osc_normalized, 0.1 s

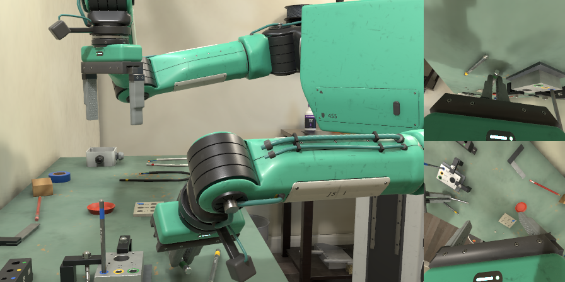R 642 -257 215, 0 0 -100, 0 -100 0, 110. L 694 -50 27, -31 -59 -74, 88 -47 1, 9. Camera 1164 387 299, -77 -62 -16, -63 78 0

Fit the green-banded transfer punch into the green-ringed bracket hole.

[-0.003, 0.001, 0.002, 0.000, 0.000, 0.000, -1.00, -0.002, -0.002, 0.061, 0.000, 0.000, 0.000, 1.00]
